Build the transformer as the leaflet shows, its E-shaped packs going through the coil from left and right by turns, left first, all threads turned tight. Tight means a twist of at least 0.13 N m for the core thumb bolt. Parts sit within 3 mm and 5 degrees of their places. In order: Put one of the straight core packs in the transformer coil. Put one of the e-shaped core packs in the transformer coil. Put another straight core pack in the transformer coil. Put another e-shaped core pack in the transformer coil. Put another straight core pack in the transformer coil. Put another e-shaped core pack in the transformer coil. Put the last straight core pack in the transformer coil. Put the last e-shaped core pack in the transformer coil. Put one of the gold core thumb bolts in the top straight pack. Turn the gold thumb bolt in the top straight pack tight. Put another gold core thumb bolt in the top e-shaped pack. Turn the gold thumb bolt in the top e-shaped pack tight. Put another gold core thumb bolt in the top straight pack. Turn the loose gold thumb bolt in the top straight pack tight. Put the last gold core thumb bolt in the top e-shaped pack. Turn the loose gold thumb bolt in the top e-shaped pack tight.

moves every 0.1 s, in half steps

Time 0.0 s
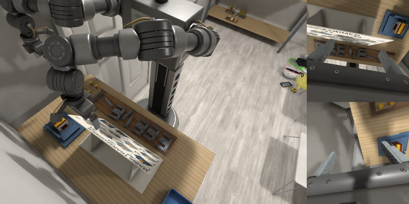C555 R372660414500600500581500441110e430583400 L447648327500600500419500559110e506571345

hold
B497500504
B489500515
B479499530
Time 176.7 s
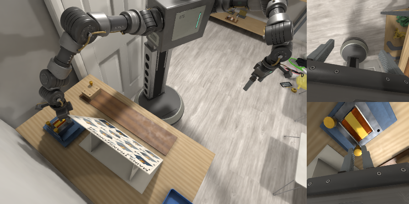C555 R403705356499600500463500593018e441591391 L641660391500600500416500445110e644584454

R504500502500614498500
R504500502500616498500
R504500502500616498500e490502508
R504500502500616498500e502502498
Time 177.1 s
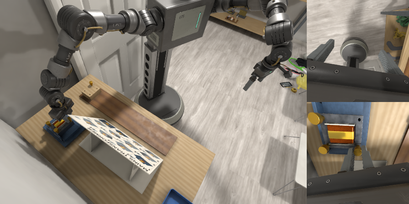C555 R403705356500600500534500594018e437591394 L640660391500600500416500445110e644584454

R504500502500616500500e502502496
R504500502500616500500e498500502
R504500502500618498500e498502500
R504500502500618498500
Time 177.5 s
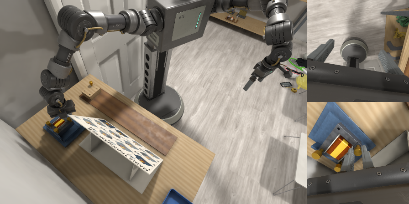C555 R403705356500600500593500537018e437591394 L641660391500600500416500445110e644584454

R504500502500608498500
R504500502500570498500
hold
hold
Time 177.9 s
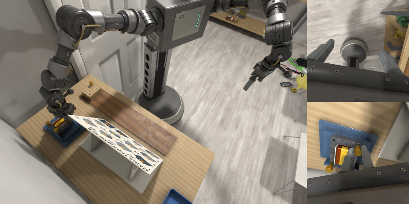C555 R403705356500600500599500487018e435591396 L641660391500600500416500445110e644584454

R504500502500500500500
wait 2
R504500502500498500510
R504500502500498500507
hold
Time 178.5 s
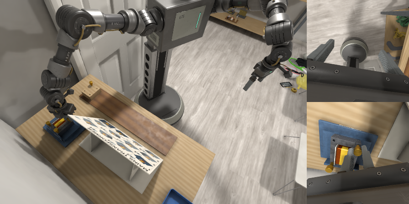C555 R403705356500600500599500487026e435591396 L641660391500600500416500445110e644584454

R500500500500500500500
R498500500500474500500
R498500500500426500500
R500498500500390500500
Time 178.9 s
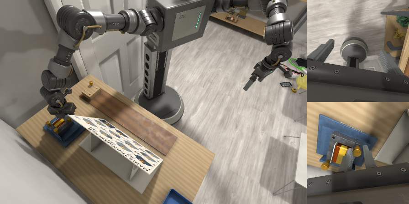C555 R403705356500600500600500510025e436591395 L641660391500600500416500445110e644584454

R500498500500376500500
R500498500500374500500
R500500502500374500500
R500500500500376500500
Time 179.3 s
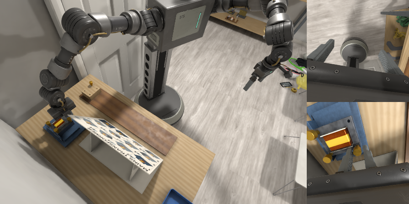C555 R403705356500600500564500577025e443592389 L641660391500600500416500445110e644584454

R500500500500374500500
R500498500500376500500
R500498502500376500500
R500498500500376500500
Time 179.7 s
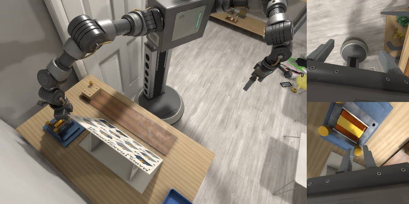C555 R403705356500600500469500595025e448596383 L641660391500600500416500445110e644584454

R500500502500376500500
R502500500500374500500
R500500500500376500500
R500498500500374500500
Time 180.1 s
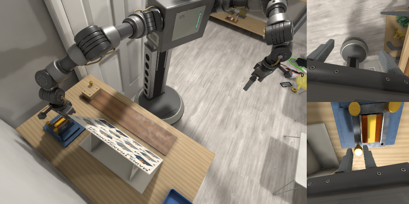C555 R403705356500600500406500535025e453601378 L641660391500600500416500445110e644584454

R500498502500376500500
R500500500500402500474
R500500500500448498500
hold
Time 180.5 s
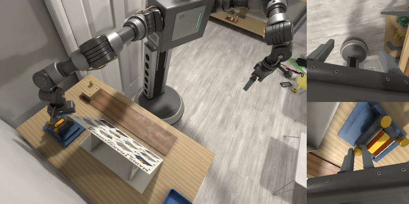C555 R403705356500600500405500470019e456607376 L641660391500600500416500445110e644584454

hold
R502500502500528500500
R502500502500574500500
R502500502500612500500e483464517
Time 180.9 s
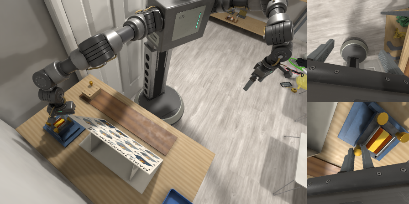C555 R403705356500600500400500491018e455605377 L641660391500600500416500445110e644584454

R502500502500626500500
R502500502500628500500
R502500502500628500500
R502500502500628500500
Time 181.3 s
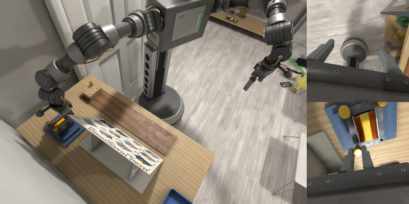C555 R403705356500600500430499571018e451598381 L641660391500600500416500445110e644584454

R502500502498628500500
R502500502498626500500
R502500502500626498500
R502500502500628498500
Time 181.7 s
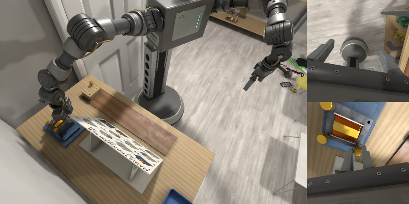C555 R403705356499600500501500600018e446594385 L641660391500600500416500445110e644584454

R504500502500628498500
R502500502500626500500
R502500502498626500500
R502500502498626500500
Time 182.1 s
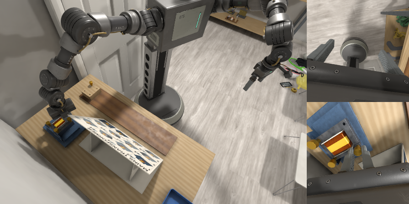C555 R403705356500600500579500561018e441591391 L641660391500600500416500445110e644584454

R502500502500626500500
R502500502500600498500e471502527
R504500502500552498500
hold
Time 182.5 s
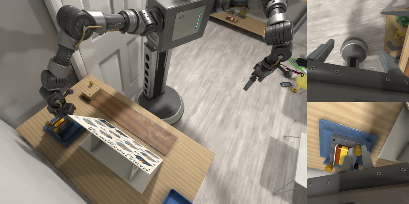C555 R403705356500600500599500487018e436591395 L641660391500600500416500445110e644584454

R502500502500502500500
hold
hold
R502500502500498500510
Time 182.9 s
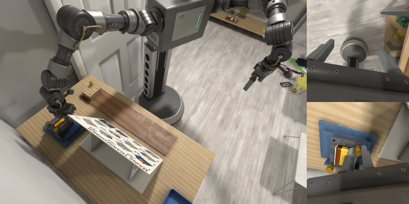C555 R403705356500600500599500486018e436591395 L641660391500600500416500445110e644584454

R502500502500498500507
hold
hold
R500498500500490500500
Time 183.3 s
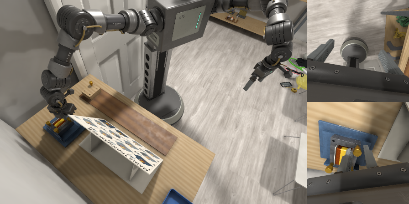C555 R403705356500600500599500487028e436591395 L641660391500600500416500445110e644584454

R500498500500450500500
R500500500500404500500
R500500500500380500500
R500498500500376500500
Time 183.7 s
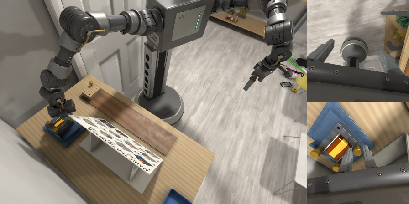C555 R403705356500600500591500541025e440591392 L641660391500600500416500445110e644584454

R500498500500374500500
R500500500500374500500
R500500500500374500500
R502500502500374500500
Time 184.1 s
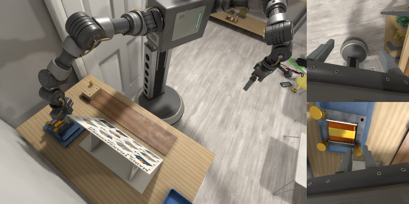C555 R403705356500600500524500597025e446594386 L641660391500600500416500445110e644584454

R500498500500374500500
R500500500500376500500e519518481
R500500500500374500500
R500500500500374500500
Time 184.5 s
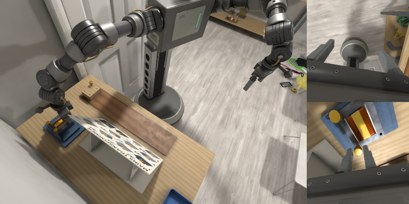C555 R403705356500600500430500572025e450598381 L641660391500600500416500445110e644584454

R500498502500374500500
R500498500500374500500
R500500500500376500500
R500500502500384500474
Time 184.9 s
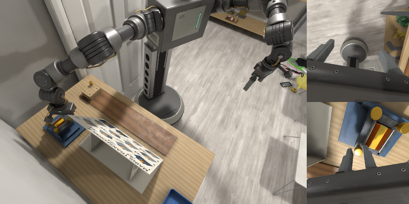C555 R403705356500600500400500491025e455604377 L641660391500600500416500445110e644584454

R500500502500426500500
hold
R504500500500494498500
R504500500500508498500
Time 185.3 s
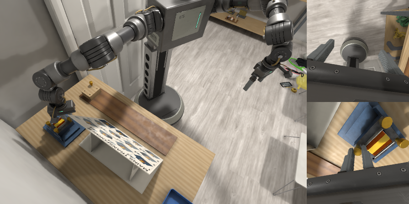C555 R403705356500600500405499468018e456607376 L641660391500600500416500445110e644584454

R502500500500550498500
R502500500500598500500
R502500500500622500500e481462519
R502500500500626498500
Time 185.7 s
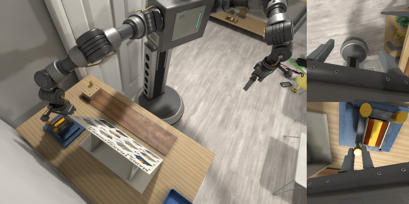C555 R403705356499600500406499533018e454603378 L641660391500600500416500445110e644584454

R502500500500628498500
R502500500498628500500
R502500500498626500500
R502500500500626500500
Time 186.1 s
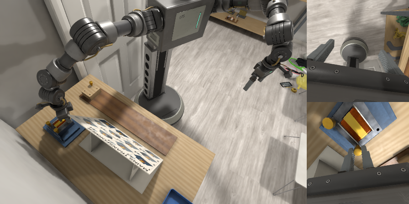C555 R403705356499600500468500595018e449597382 L641660391500600500416500445110e644584454

R502500500500626498500
R502500502498628498500
R502500502498628500500
R502500502500624500500
